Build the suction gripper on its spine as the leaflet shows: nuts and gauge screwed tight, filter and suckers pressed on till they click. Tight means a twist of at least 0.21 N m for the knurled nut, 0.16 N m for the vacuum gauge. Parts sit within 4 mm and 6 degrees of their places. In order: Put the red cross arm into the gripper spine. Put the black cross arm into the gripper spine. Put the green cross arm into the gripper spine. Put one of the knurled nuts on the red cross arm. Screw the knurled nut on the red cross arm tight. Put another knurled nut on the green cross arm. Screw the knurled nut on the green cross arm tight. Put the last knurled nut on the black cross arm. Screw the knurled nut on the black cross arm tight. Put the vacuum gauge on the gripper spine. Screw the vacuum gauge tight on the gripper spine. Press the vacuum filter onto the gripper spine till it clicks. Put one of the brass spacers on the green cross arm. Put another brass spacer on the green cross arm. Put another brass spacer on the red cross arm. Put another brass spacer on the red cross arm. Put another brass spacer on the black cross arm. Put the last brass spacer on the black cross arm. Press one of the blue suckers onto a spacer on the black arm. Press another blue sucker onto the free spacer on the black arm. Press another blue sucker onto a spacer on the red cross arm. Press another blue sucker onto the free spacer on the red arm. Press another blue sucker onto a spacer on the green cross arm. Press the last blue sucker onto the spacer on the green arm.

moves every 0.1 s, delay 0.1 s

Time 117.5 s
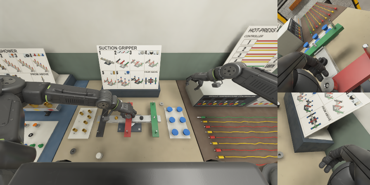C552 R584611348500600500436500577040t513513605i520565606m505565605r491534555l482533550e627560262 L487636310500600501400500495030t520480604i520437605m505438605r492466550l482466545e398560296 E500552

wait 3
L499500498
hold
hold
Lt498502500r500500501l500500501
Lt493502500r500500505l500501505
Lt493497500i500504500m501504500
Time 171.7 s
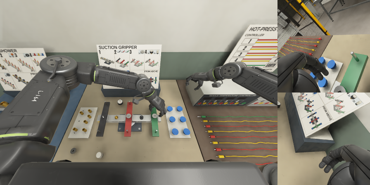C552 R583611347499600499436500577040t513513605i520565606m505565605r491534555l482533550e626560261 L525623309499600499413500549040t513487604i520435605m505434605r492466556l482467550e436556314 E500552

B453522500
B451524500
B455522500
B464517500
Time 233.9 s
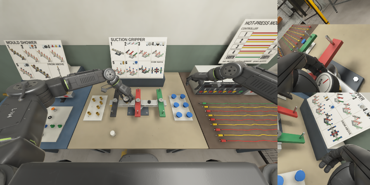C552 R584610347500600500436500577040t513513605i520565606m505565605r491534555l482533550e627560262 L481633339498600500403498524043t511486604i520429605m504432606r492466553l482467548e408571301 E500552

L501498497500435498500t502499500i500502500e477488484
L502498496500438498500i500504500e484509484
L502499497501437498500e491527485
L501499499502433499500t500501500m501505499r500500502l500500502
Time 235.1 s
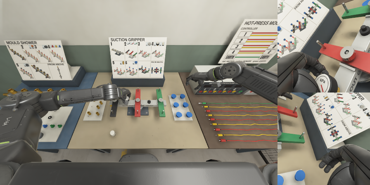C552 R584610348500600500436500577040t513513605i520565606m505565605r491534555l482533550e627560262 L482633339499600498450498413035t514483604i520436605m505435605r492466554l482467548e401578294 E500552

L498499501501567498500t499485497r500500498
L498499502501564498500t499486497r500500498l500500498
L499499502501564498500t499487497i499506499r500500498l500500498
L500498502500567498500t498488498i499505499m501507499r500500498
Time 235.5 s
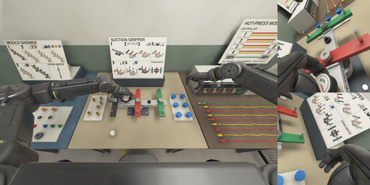C552 R584610348500600500436500577040t513513605i520565606m505565605r491534555l482533550e627560262 L481633339498600499404498472034t514483604i520437605m505435605r492466551l482467546e398569295 E500552

L501498501499570498500t497489498r500500498l500499498
L501498501499567497500t497491498i499504499m500505499l500500499e542505527
L501499500499531498500t499496500i500501500m500502500r499500500
L501499500500487499500t500500499i500499500m499500500r500500501l500500501
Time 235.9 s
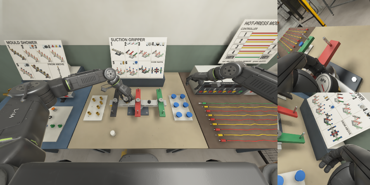C552 R584610348500600500436500577040t513513605i520565606m505565605r492534555l482533550e627560262 L481633339499600500411499546035t515484604i520437605m505436605r492466549l482466544e409572302 E500552

L501499500500451500500t499501500i500499500m500498500l500500501e471489483
L499499499500435500500t499501500i500498500
L499498498500433499500t500501500i500498500m500497500
L500498497500437499500t500501500i500497500e480493485
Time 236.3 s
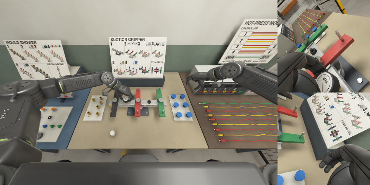C552 R584610348500600500436500577040t513513605i520565606m505565605r491534555l482533550e627560262 L481633339498600500400498498040t515487604i521434605m505434605r492466550l482467545e404569299 E500552

L502498496501438498500t500501500e486514484
L502499497501436499500t499502500r500500502l500500501e494529487
L501498500502431499500t498496500i499505500m500505500r499500506l500501505
L500497502503429499500
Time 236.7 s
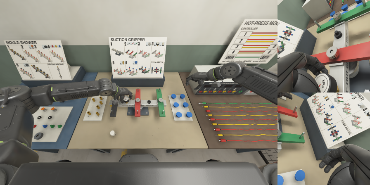C552 R584610348500600499436500577040t513513605i520565606m505565605r492534555l482533550e627560262 L481634338498600497426497433043t515488604i520432605m505432605r492466551l482467546e398570294 E500552

L500497502503440499500t499499500i500502500m501500500
L499497501503461500500t500497500m500501499r500499500l501500500
L498499500502494500500t501490499i499503500m500504499r500500498l501499498
L498500499501528501500t501483497i499506499m500507498
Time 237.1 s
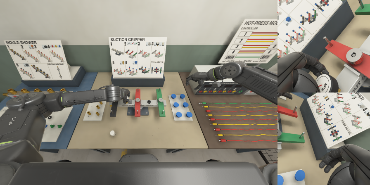C552 R584610348500600500436500577040t513513605i520565606m505565605r492534555l482533550e627560262 L481633339501600499479499402039t513486605i520435605m505434605r491466555l482467550e403580295 E500552

L498501499500553501500r500500498l501500498e481474494
L498500499499566500500t500483496i500508499m500509498r500500498l500500498
L498500500500569499500t500485497r500500498
L498499501500566498500m500509499r500500498l500500498
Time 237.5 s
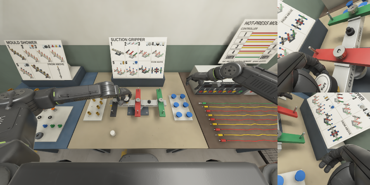C552 R584610348500600500436500577040t513513605i520565606m505565605r491534555l482533550e627560262 L482633338498600498429497429035t513483604i520437605m505435605r491466553l482467547e399574294 E500552

L499499502501564498500t500487498i499506499m500508499r500500498
L499499502500565498500t500488498i499505499m500507499r500500498l500499498
L500499501500568498500t499489498m500505499r500500498
L501499500499571498500t498490498i499504499r500499498l500499498
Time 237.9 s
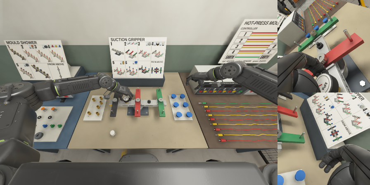C552 R584610348500600500436500577040t513513605i520565606m505565605r491534555l482533550e627560263 L481633339498600500400498496035t515484605i520437605m505436605r492466550l482466545e400569297 E500552

L501499500499558497500t498493499i500503500m500503500r500500499l500500499e538504524
L501499500499518498500t499498500i500501500m500501500r500500501l500500501
L501499500500475499500t499500500i500499500m500499500
L500499499500445501500t499501500i500499500m500498500e468487481
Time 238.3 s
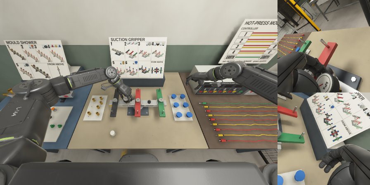C552 R584610348500600499436500577040t513513605i520565606m505565605r491534555l482533550e627560262 L481633339500600499410500544037t515486605i520436605m505436605r492466550l482466544e410571303 E500552

L499499498501434500500t500501500i500498500m500497500
L499499497501434499500t501501500i500497500m500497500
L501498496501438498500t501502500i500497500e481500484
L502498496500438498500t500502500e488521484
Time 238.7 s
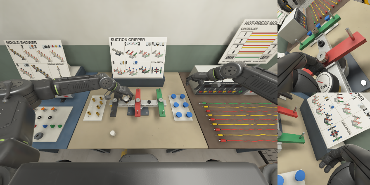C552 R584610348500600500436500577040t513513605i520565606m505565605r491534555l482533550e627560262 L481634339498600500404497474042t515487605i520433605m505433605r492466550l482466545e401566297 E500552

L502498498501435499500t498497500i499502500m500501500r500500505l501501505
L500498501502430499500t498496500i499505500m500505500
L500497502503430499500
L499497502503446499500t499497499i500501500m500501500
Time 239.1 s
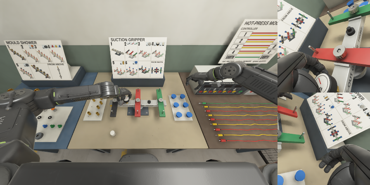C552 R584610348500600500436500577040t513513605i520565606m505565605r491534555l482533550e627560262 L482633338499600498446497416039t513485605i520435605m505433605r492466555l482467549e399574293 E500552

Lt500492498i500502499m500503499r500500499l500500499
L499499500501505501500t501485497i500505499m500505498r500500497l500500498e498495501
L498500499500537501500t502484497i499506499m500506498
L498500499500559501500t502483496i499508499m500508498l501500498
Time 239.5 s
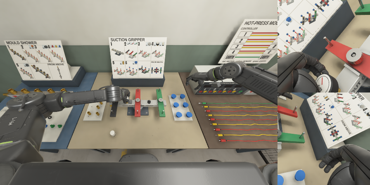C552 R584610348500600500436500577040t513513605i520565606m505565605r491534555l482533550e627560262 L482633339500600499472499404036t512484604i520437605m505435605r492466553l482467549e403580295 E500552

L498500499500568500500t501483497r500500498l501500498
L498500500500568499500t501484497m500508499r500500498
L499499501500565498500t501485497r500500498l500500498
L499499502500564498500t501486497i499507499r500500498l500500498
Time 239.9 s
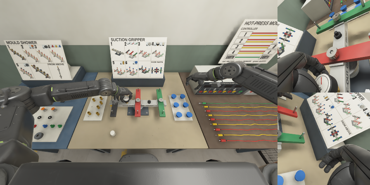C552 R584610348500600500436500577040t513513605i520565606m505565605r492534555l482533550e627560262 L481633338498600499414497449035t513483604i520437605m505435605r492466551l483467546e398571294 E500552

L500499502500566498500t500487498i500506500m500506499r500500498
L500499501500569498500t499488498r500499498l500500498
L501499500499571497500t497489498i499505499m500505499e543510527
L502499500499560497500t496490498m500504499r500499499l500499499
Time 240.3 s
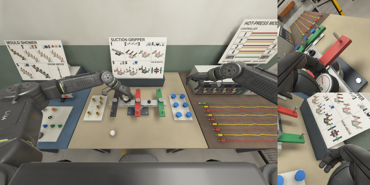C552 R584610348500600500436500577040t513513605i520565606m505565605r491534555l482533550e627560263 L481633339498600500402498522035t515484605i520436605m505436605r492466549l482467544e404571299 E500552

L502499499499538498500t496492498i499504499r500499499e530497519
Lm501503500
L501499499500506500500t496489498l500499499
L501499499t496486497i500505499m500505499r499499499
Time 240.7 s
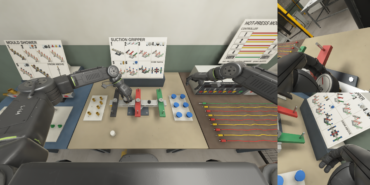C552 R584610348500600500436500577040t513513605i520565606m505565605r491534555l482533550e627560262 L481633339500600500420500560036t515485604i520437605m505436605r492465548l482466543e414571305 E500552

Lt496485497
L500499499500500500500
hold
hold
